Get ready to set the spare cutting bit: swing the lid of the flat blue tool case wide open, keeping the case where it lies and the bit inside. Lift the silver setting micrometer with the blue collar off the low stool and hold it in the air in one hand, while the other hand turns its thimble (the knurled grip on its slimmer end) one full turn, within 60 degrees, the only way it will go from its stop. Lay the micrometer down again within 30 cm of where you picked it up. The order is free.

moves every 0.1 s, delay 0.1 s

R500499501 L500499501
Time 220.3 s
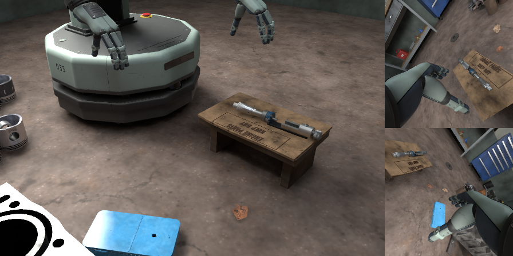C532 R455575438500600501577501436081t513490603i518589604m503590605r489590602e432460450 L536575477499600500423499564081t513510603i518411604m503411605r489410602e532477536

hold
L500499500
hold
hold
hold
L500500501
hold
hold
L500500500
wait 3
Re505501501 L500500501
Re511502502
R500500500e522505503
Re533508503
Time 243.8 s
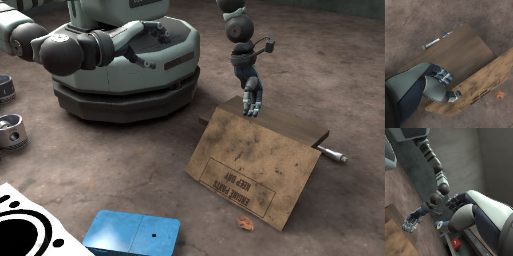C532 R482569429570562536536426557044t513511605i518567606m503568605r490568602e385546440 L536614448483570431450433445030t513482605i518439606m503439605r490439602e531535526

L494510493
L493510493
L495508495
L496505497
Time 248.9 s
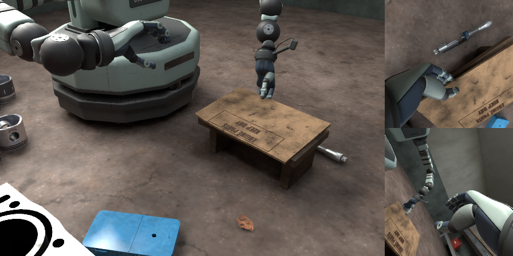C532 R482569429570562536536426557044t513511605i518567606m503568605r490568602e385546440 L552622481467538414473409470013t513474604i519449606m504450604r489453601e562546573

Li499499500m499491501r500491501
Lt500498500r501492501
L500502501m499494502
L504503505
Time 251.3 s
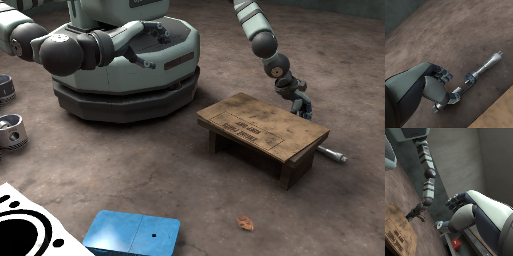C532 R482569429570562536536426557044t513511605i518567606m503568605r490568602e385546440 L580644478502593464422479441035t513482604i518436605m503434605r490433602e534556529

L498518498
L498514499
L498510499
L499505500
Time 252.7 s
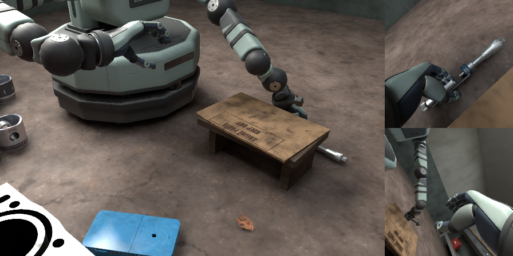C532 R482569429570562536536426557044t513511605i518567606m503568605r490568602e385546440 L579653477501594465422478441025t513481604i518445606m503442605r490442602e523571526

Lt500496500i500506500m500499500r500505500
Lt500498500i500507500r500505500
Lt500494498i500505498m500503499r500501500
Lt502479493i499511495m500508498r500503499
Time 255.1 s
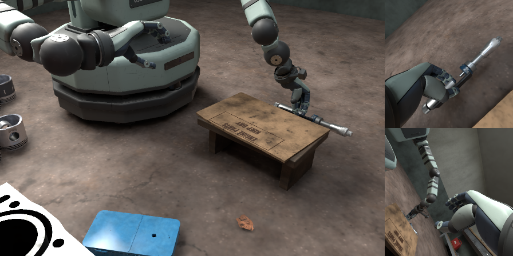C532 R482569429570562536536426557044t513511605i518567606m503568605r490568602e385546440 L579635481501594465422478441012t514474604i518452605m504447605r490449602e538546531

R504500504497497497500t500499500i500501500m500501500r500501500 L499486502499503499500
R509501508493493494500t500498500i500502500m500502500r500503500 L497472504498507499500
R513502511490490491500 L495461505496512498500
R516503513488489489500t500498500 L492457505495516497500t501468484m500510495r500503499
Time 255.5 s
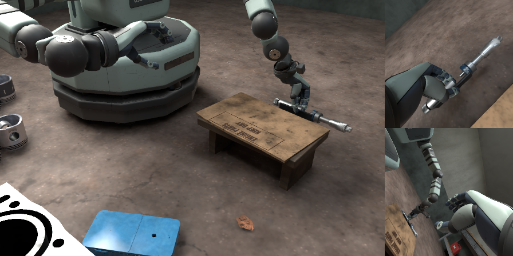C532 R484570431571560537530427562045t513511605i518568606m503569605r489569602e388546438 L578630482500593464419478445012t514474604i518451605m504447605r490450602e541540534

R518504514487488488500 L490458503493521496500
R518503514487488488500 L488463502492526496500
R519503515487488488500 L486470501491530496500
R520503516488489488500 L484475499490534495500
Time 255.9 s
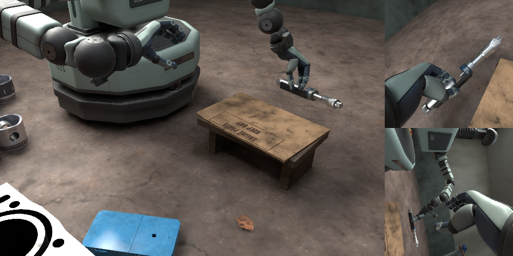C532 R493571437575554539502439580048t513509605i518569606m503570605r489571602e400544434 L573611483490589455404480481012t514474604i518452605m503447605r490449602e549519553

R522504517488489489500 L484478499489535494500
R523505518488489489500 L484479499489536494500
R525505519489490490500 L485483499489536494500
R526505520489490490500 L485488499489535494500
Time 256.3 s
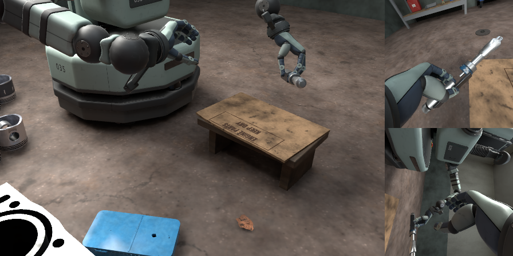C532 R501573444576549543481454587048t513509605i518569606m503570605r489571602e409542431 L566603483475584451405489529012t514474604i518452605m503447605r490449602e554515567

R527505521489490490500 L485491500489536494500
R526505520490490490500 L486493500489536495500
R521504517491492492500 L489494500491530495500
R517503513493494493500 L491496501493524496500
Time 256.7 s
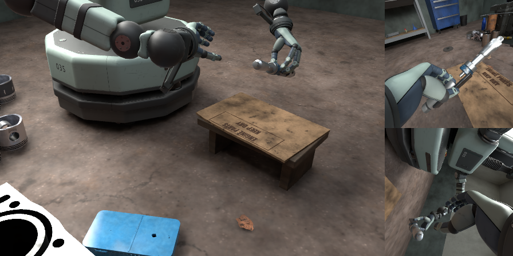C532 R513576452576544547462473588048t513509605i518569606m503570605r489571602e423538431 L559598482457579456433505574012t513474604i518452605m503448605r490449602e558520579

R509501507496497496500 L495496500495514498500
Le503508502
hold
hold
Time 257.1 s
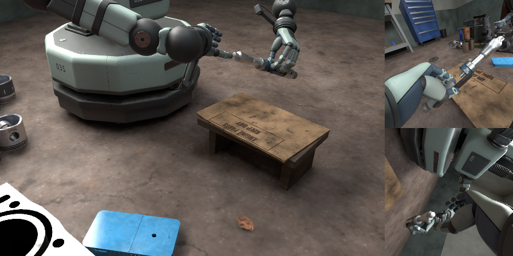C532 R518577456576543548455481587048t513509605i518569606m503570605r489571602e429536431 L556598483451578461452513587012t513474604i518452605m503448605r490449602e559524580

R504504505t500501500i500499500m500499500r500499500
R509509510500501500500t500504500i500498500r500496500e513501502
R513513514500501499500t500501500i500499500r500498500
R515514515499501499500t500501500i500499500r500498500
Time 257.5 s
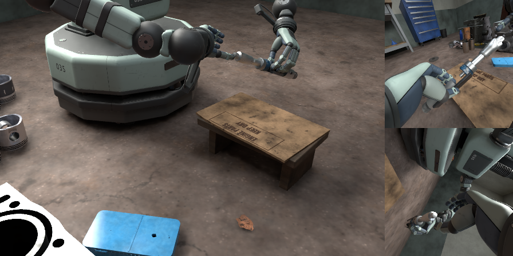C532 R520579458577543548456481588047t513510605i518569606m503569605r490569602e431536431 L557598483451578461452513587012t513474604i518452605m503448605r490449602e560524581

R516513514t500506499i500496499m500497499r500499500
R516510512500501500500t500501500i500499500m500499500
R514507510t500503500i500498500m500498500
R511505508t500498500i500501500
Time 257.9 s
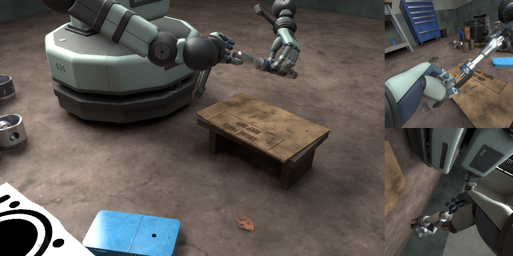C532 R527585464577543547456482588040t513514604i518566605m503567605r490567602e439538433 L557598483451578461452513587012t513474604i518452605m503448605r490449602e560524581

R506503504 Lt501468484m501511494
hold
hold
hold
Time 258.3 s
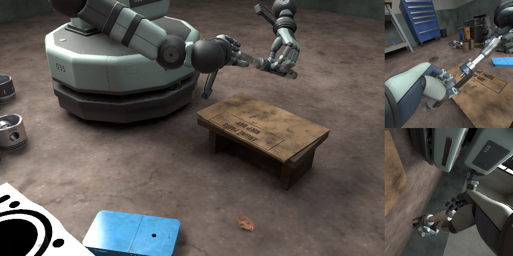C532 R530587466577543547457482588042t513512604i518566605m503566605r490567602e442540433 L556598483451578461452513587012t513474604i518452605m504447604r490449602e560524581

Rt500504500i500497500m500497500r500497500
R500500500t500505500i500495500m500495500r500495500
Rt500505500
Rt500504500i500495500m500495500r500495500
R500499500t500504500i500495500m500495500r500495500
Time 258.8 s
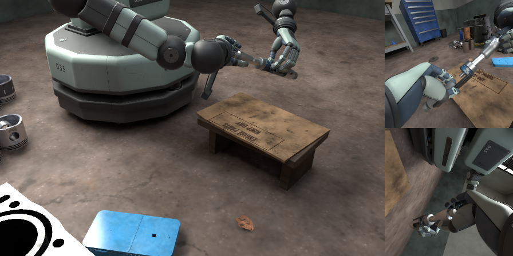C532 R530587466577543547457482588034t513516604i518563605m503562605r490563602e442540433 L557598483451578461452513587012t513474604i518452605m504447604r490449602e560524581

Rt500504500i500495500m500495500r500495500
Rt500504500i500495500m500495500r500495500
Rt500504500i500495500m500495500r500495500
Rt500504500i500495500m500495500r500495500
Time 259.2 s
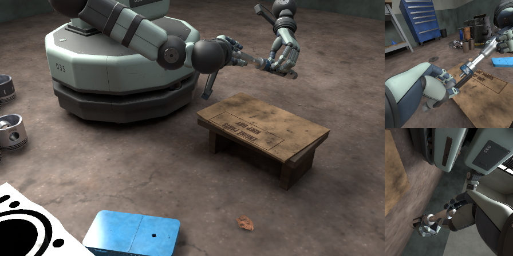C532 R530587466577543547457482588023t513521605i518556605m503556605r490557602e442540433 L557598483451578461452513587012t513474604i518452605m504447604r490449602e560524581

Rt499504500i500495500m500501500r500495500
Rt499500500i500495500r500495500
Ri500495500r500495500
Rt500504499i500499499m500497499
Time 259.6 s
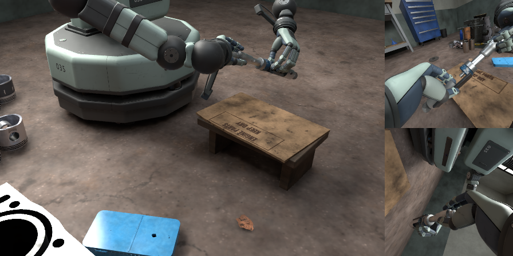C532 R530587466577543547457482588019t513522605i518551606m503556605r490551602e442540433 L557598483451578461452513587012t513474604i518452605m504447604r490449602e560524581

Rt501509498i500497498m500496499
Rt501508498
Rt500507498
Rt500507498i499497499m501495499
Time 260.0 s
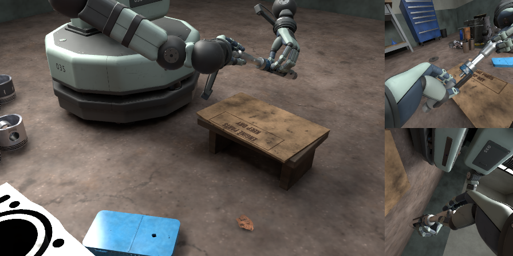C532 R530587466578543547457482588015t513525604i518549604m503556605r490548602e442540433 L556598483451578461452513587012t513474604i518452605m504447604r490449602e560524581

Rt500508498i499496499
Lt503468485m500511495
Rm500495498
R499499500503502501500t500509498
R499499502517509510500t500510497i500496499m500494498r500499500
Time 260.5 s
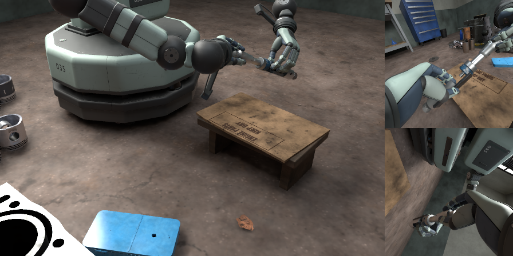C532 R530587466578542547457481588014t513525604i517549604m503555605r490548602e442540433 L556598483451578461452513587012t513474604i518452605m504447604r490449602e560524581

R499498503532517519500
R498498502538521523500t500511497i500495499
R499497502540522524500t500512497i500495498m500493498r500499500
R499496502540522523500t500513496i500494498
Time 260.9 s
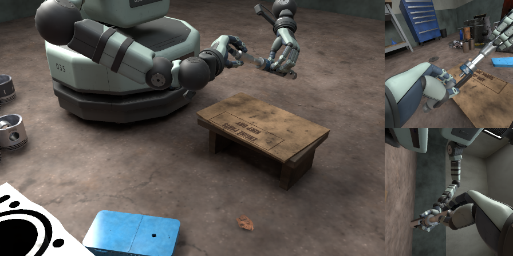C532 R530586467577543547497429570013t513526604i518548605m503555605r489548602e431557432 L556598483451578461452513587012t513475604i518452605m504448604r490449602e560524581

R499496501540522523500r500498500
R500496501540521523500m501492497r500498499
R501496501540521524500r500497499
R501496501540522524500
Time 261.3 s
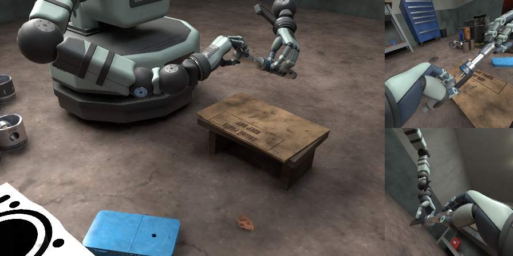C532 R530585467577543547542410512012t513526604i518547604m503555606r489547602e420565433 L556598483451578461452513587012t513475604i518452605m504448604r490449602e560524580

R501496500540522524500
R501497499539521524500e490501501
R502497499539521523500
R501498499538521523500
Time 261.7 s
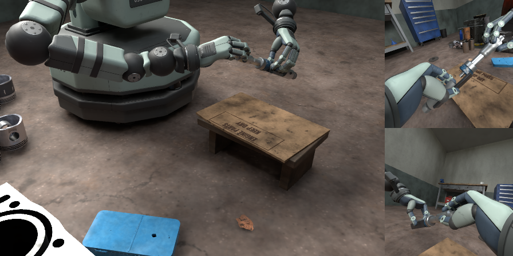C532 R531584467577542547563444447012t513526604i518546604m503555606r489546602e415565433 L556598483451578461452513587012t513475604i518452605m504448604r490449602e560524580

R501498499537520523500i499497499e506489497 L500498501
R501498498532517519500
R501499498527515516500
R501498498524514515500
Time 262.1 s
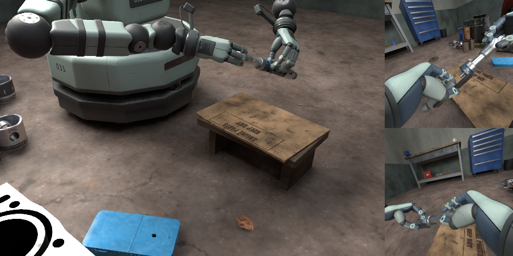C532 R531584467577542547555491417012t513526604i518547604m503555605r489546602e417561432 L556598483451578461452513587012t513475604i518452605m504448604r490449602e560524581

R501499498524513515500
R501500498525513516500e529478498
R500500498526514516500
R499501498529516518500 L500498500
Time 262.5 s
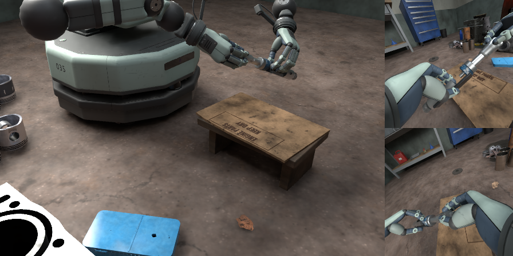C532 R532583466577542548535534413012t513526604i518547604m503555605r489546602e427551431 L556598483451578461452513587012t513475604i518453605m504448604r490449602e560524581

R500502497535519522500
R499502497539521524500t499513496i500498499r501498499
R499502498540522524500
R499502499540522525500e516486505
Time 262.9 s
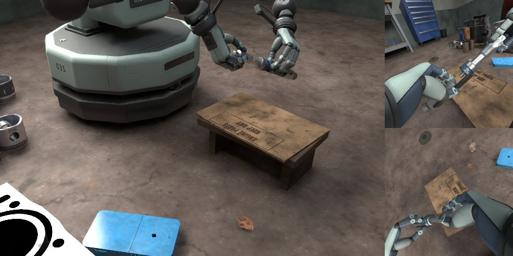C532 R532584465578542547494580440012t513526604i518547604m503555605r489546602e438541432 L556598483451578461452513587012t513475604i518453605m504448604r490449602e560524581

R498502500540521525500e513484505
R498502500540522524500
R498502500540522524500e512499504
R497502501540521524500
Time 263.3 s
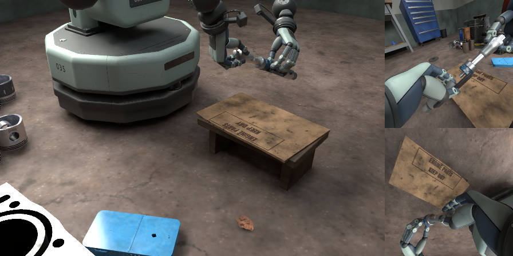C532 R532586464578542546451587503012t513527604i518547604m503555605r490546602e445536435 L556598483451578461452513587012t513475604i518453605m504448604r490449602e560524581

R497501501540521523500e508508503
R497502502540521523500t498512496m500491496
R497500502540521523500
R497500503540521523500
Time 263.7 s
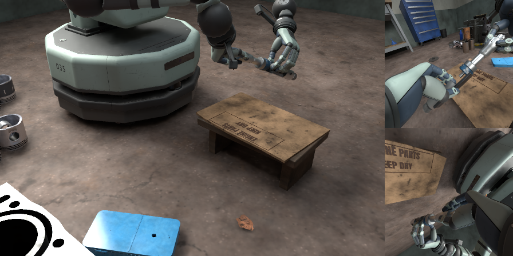C532 R531587465578542546438544564012t513527604i518547604m503555605r490546602e448540436 L556598483451578461452513587012t513475604i518453605m504448604r490449602e560524581

R497500503540521524500
R497499501532517519500
R498499500516509509500
R499498500504502502500
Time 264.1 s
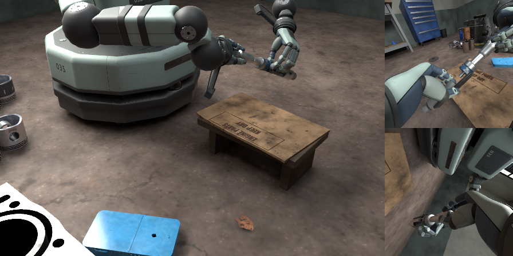C532 R530587465578542546455486588012t513527604i518547604m503555605r490546602e446556435 L556598483451578461452513587012t513475604i518453605m504448604r490450602e560524581

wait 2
Rt498507498i500499500m501495498r500499499
R499499501t500501500i500499500m500499500r500499500
Rt500499500i500501500m500501500r500501500
R499499500
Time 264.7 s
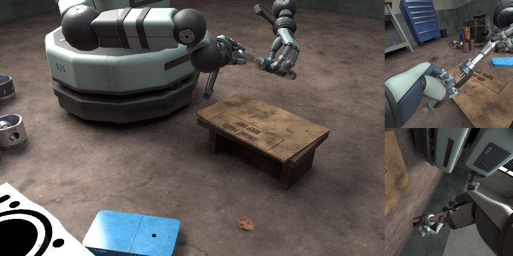C532 R530587466578542547455485588013t513526604i518547604m503555606r489547602e445558435 L556598483451578461452513587012t513475604i518453605m504448604r490450602e560524581

Rt500499500i500501500m500501500r500501500
Ri500502500m500501500r500502500
Rt500496500i500505500m500504500r500505500
Rt499492499i500513500m500507499r501510499
Rt499489500i500516501m500510500r501512500
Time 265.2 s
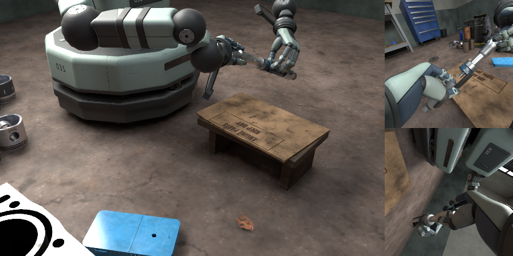C532 R530587465578542547455485588020t513523604i518551604m503558606r489551602e445558435 L557598483451578461452513587012t513475604i518453605m504448604r490449602e560524581

Ri500512501m501506500r500511500
Rr500509500
hold
Rr500503500
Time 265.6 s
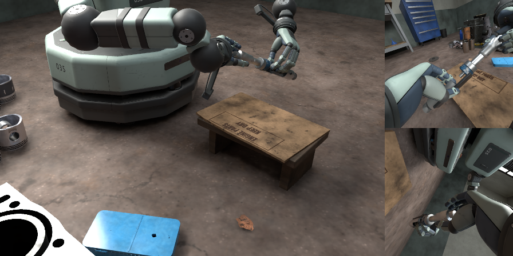C532 R530587465578542547455485588040t512513604i518565605m503566605r490564602e445558435 L556598483451578461452513587012t513475604i518453605m504448604r490449602e560524581

hold
R497498499
R490494495
R483490490
R476486487
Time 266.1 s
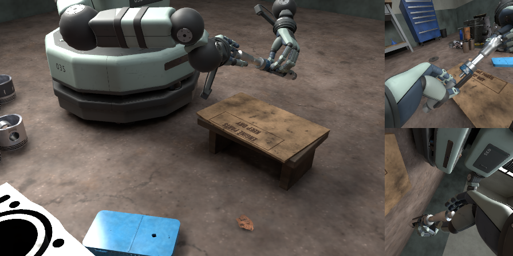C532 R528586464578542547455485588041t512513604i518565605m503566605r490566602e443557435 L556598483451578461452513587012t513475604i518453605m504448604r490449602e560524581

R474485486497498498500t500498500i500503500m500503500r500503500 L499499499501497501500
R477487486489494494500t500494500i500507500m500506500r500507500e485471494 L498500496504493501500
R480491486481489491500t500498500i500503500m500502500r500503500e494457497 L497501493506488501500
R478494483475484491500t500496500i500504500m500504500r500504500e505448502 L496502490508483501500
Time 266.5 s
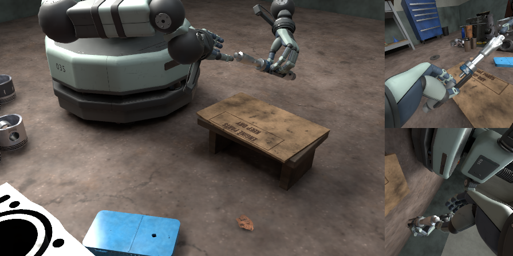C532 R517580457578543547449498586047t512510605i518570606m503569606r490570602e434545431 L556599481453579461445509583012t513475604i518453605m504448604r490449602e559522578

R478497478471481493500t500494500i500505500m500506500r500505500 L494503489510480502500
R481502476469480496500t500491500i500509500m500509500r500509500 L494503489510480502500
R484506475468480498500t500489500i500511500m500511500r500511500e519448519 L495504488510480502500
R484508474468480499500t500488500i499511500m500511500r500511500e512451521 L495505487510480502500
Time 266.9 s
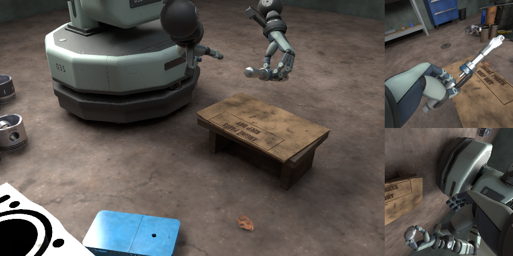C532 R509580449570554547431533565058t512504605i518575606m503575606r490575602e439527435 L554601477461583461426497567012t513475604i518453605m504448604r490449602e555517569

R483509473468479500500t500488499i500510499m500511500r500509500e509460521 L494505486510480501500
R483509472469477501500i500506499r500507500 L493506485510479501500
R484509472471475502500i500503499r500505500 L493507484510479502500
R484510473473473503500 L494508484510480502500
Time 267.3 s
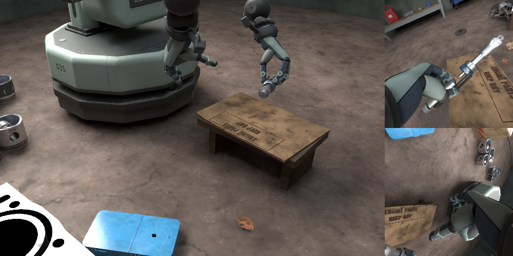C532 R501584436556573538418554518081t512490604i518588605m503588606r490587602e443509444 L551605471471589464409486540012t513475604i518453605m504448604r490449602e547515552

R484510472475471505500 L494508485509480502500
R484510472476470506500 L494509487508482502500
R483512472476470506500 L496509489507485501500
R482516472478472505500 L496509492505489501500
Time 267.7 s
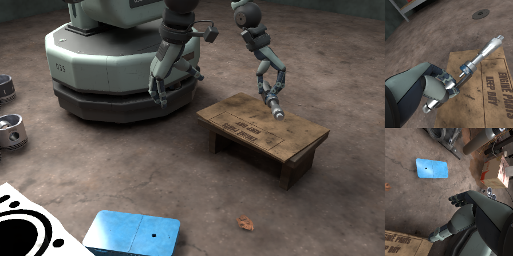C532 R493590423536589527419545462081t512489603i518589604m503589606r490590602e447502449 L549610464477593470403479509012t513475604i518453605m504448604r490449602e536519535

R481522469480474504500 L497510495504492501500
R479529466483477503500 L500511498502496500500
R477536464484478503500 L500510499501498499500
R477539463485479503500 L500508500
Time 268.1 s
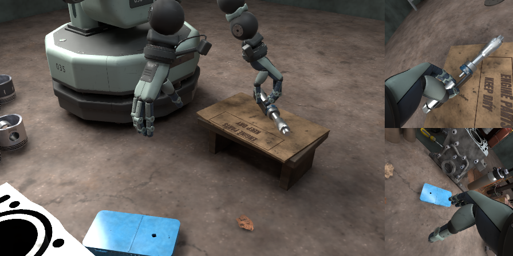C532 R484600409522597512441523423081t512489603i518589604m503589606r490590602e445503448 L548615462480594474403478495012t513475604i518453605m504448604r490449602e530526528

R477540462485480503500 L500505500500499500500
R477541463486480502500
R479541467487482502500
R483541473489486502500
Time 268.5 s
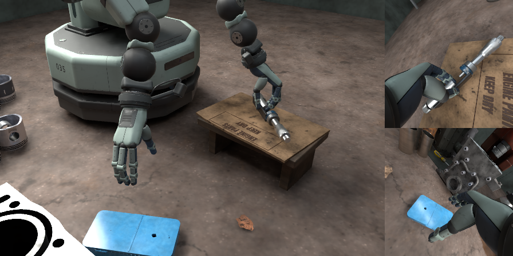C532 R474618392516599497468502405081t512489603i518589604m503589606r490590602e442514441 L548619462480595475403478493012t513475604i518453605m504448604r490449602e529528527

R489539482493491501500
R494533491
R498523498499499499500
R500510500499500499500
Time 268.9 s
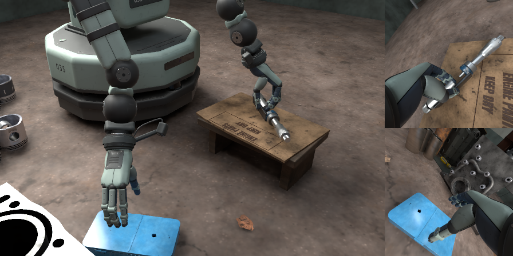C532 R468636384515598489483491402081t512489603i518589604m503589606r490590602e443528436 L548618462480595475403478494012t513475604i518453605m504448604r490449602e529528527

hold
hold
hold
hold
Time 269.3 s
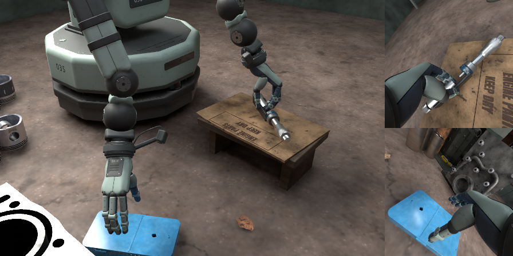C532 R468638384516598488483491402081t512489603i518589604m503589606r490590602e444531435 L548618462480595475403478494012t513475604i518453605m504448604r490449602e529528527

hold
R501498500
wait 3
L500499501
L500501501
L501502501
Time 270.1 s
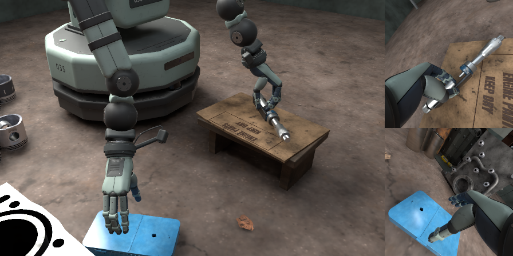C532 R468638384516598488483491402081t512489603i518589604m503589606r490590602e444531435 L548619462480595475403478494012t513475604i518453605m504448604r490449602e529529527

L501502500
L500502500
L500503500
L500503500
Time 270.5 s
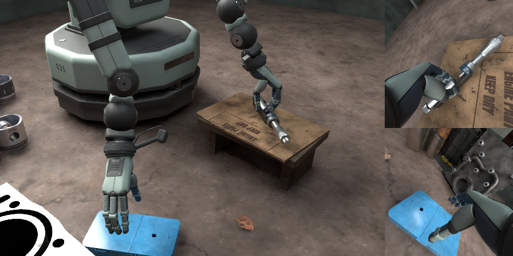C532 R468638384516598488483491402081t512489603i518589604m503589606r490590602e444531435 L548621462480595475403478494012t513475604i518453605m504448604r490449602e529530526

L500498501
hold
hold
hold
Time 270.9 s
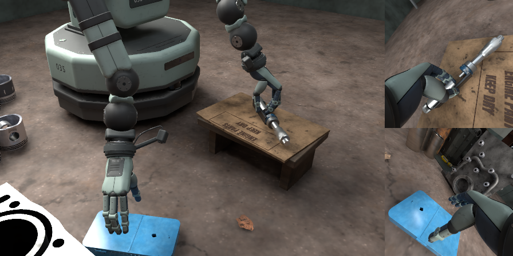C532 R468638384516598488483491402081t512489603i518589604m503589606r490590602e444531435 L548621462480595475403478494012t513475604i518453605m504448604r490449602e529530526

L500498500
hold
Lt502468485i498518491m500510495
L500499500t501484495i499509497m500505498r500501500
Lt500501500i500501500m500500501r500499500
Li500499500m500499500
hold
Lt500500499i500499500m500498500r500498500
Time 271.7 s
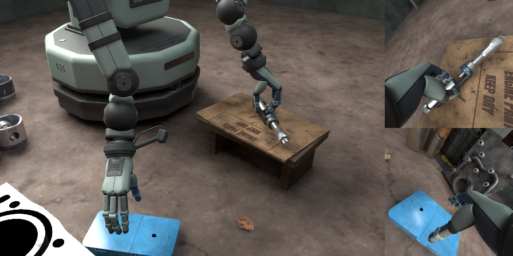C532 R468638384516598488483491402081t512489603i518589604m503589606r490590602e444531435 L548621462480595474403478494016t513478604i518451606m504447604r490449602e529530526

Li500499500m500497500r500498500
Lt500504499i500494499m500494500r500494500
Lt500507500i500486499m500491500r500491500
Lt500511501i500485500m500488501r500489501
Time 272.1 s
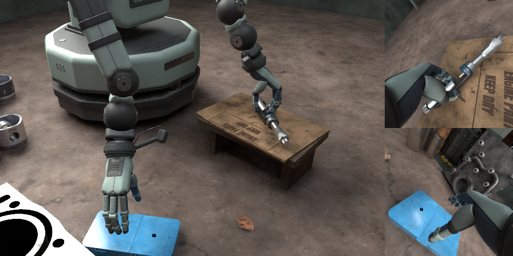C532 R468638384516598488483491402081t512489603i518589604m503589606r490590602e444531435 L548621462480595474403478494022t513480604i518448605m504443604r490445602e529530526

Lt500513500i499486500m499487501r500488501
Lt500507501m499491501
Lt500502500m500496500
Lm500501500
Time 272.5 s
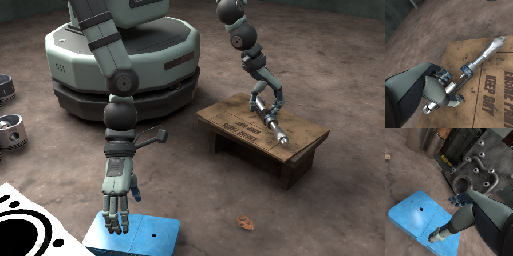C532 R468638384516598488483491402081t512489603i518589604m503589606r490590602e444531435 L548621462480595474403478494049t513492604i518432605m503430605r490432603e529530526

hold
L500494501
L500485502
L501473502
L502462502
